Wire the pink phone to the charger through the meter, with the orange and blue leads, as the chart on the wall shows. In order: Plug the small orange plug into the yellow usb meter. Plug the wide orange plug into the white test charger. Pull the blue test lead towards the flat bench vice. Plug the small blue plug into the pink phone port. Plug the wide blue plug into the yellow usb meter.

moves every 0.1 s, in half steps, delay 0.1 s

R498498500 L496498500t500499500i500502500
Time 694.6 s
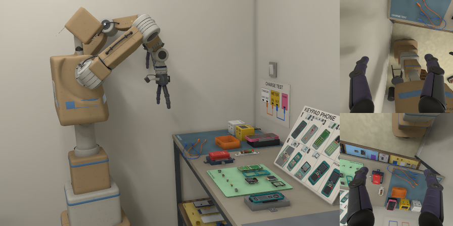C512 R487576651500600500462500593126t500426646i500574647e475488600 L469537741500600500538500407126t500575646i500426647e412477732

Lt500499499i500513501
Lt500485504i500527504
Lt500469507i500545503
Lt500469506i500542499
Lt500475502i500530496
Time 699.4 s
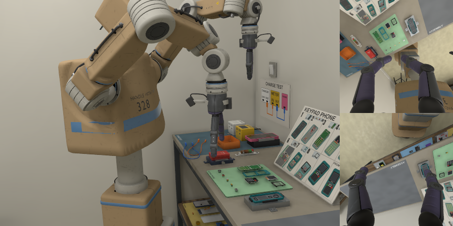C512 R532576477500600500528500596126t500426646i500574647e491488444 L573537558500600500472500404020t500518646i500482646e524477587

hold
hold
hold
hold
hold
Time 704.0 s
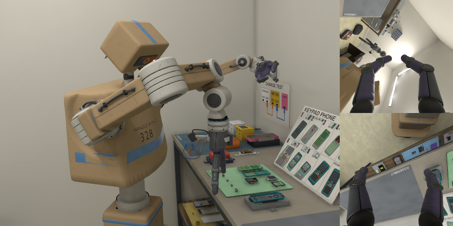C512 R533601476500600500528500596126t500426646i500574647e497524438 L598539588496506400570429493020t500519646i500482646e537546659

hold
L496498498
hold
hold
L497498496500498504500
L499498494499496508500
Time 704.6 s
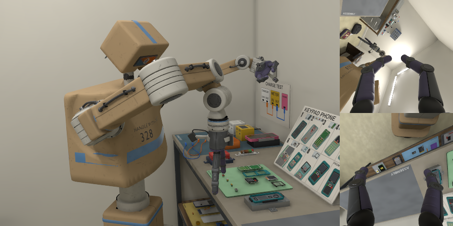C512 R533601476500600500528500596126t500426646i500574647e497524438 L599539588496506400571430493020t500519646i500482646e537546659

L503498492497496512500
L505500491496494516500
L505500491496494520500
L507500491495492524500
L511500493492488529500
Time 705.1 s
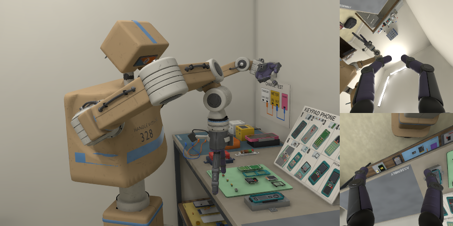C512 R533601476500600500528500596126t500426646i500574647e497524438 L601540586501502400581442500020t500519646i500482646e537550659

L513502496492486533500
L514502500492486535500
L518500504489484539500
L519500510487482543500e498538502
L520502517486480545500e496538503
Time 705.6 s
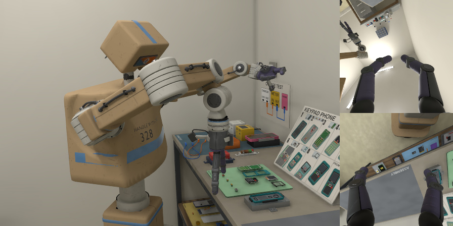C512 R533601476500600500528500596126t500426646i500574647e497524438 L607541587516495401595474516020t500519646i500482646e536558661

L521504525484478546500e491538509
L522502535482476548500e487538510
L523504545482476550500e483534508
L523504555480472552500e482532512
L522504565478470550500e474530515
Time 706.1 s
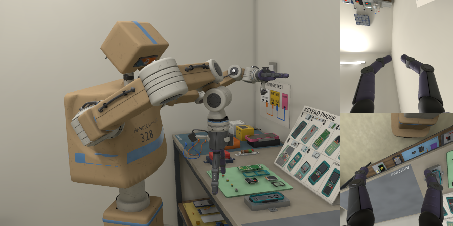C512 R533601476500600500528500596126t500426646i500574647e496524438 L615543598540492409590523538020t500519646i500482646e531568664

L519504575476468547500e470532514
L516504587472464549500e470532516
L511504594470462547500e468528518
L504502601471462543500e468520518
L499498609469460541500
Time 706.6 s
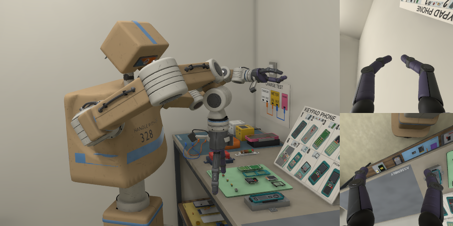C512 R533601476500600500528500596126t500426646i500574647e496525438 L620545623570496429555567550020t500519646i500482646e522575670

L492496612467458538500
L484492611468456532500e461508519
L479486608469456526500e459504519
L472480609467456522500e461498519
L467476605468458518500e464496518
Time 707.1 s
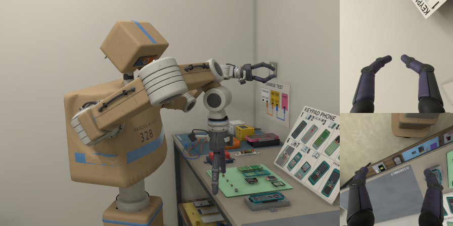C512 R533601476500600500528500596126t500426646i500574647e497525438 L616543657594502465511593536020t500519646i500482646e511578675

L462476598468460514500e464492518
L461482590466462514500e464490516
L467500571466468514500e466490514
L476518547468476516500e468490512
L484530532470480516500e477490509
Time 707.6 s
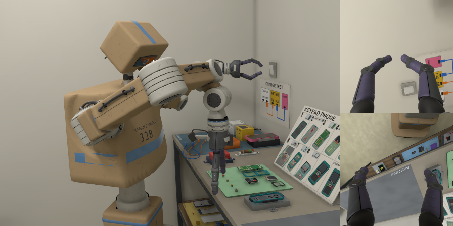C512 R533601476500600500528500596126t500426646i500574647e497525438 L608544676599508490492599509020t500519646i500482646e502576678

L487532525472484517500e481488508
L487530521476486515500e479488507
L486524518478486511500e479488507
L488518515481488510500e483490506
L491514511485490508500e489490505
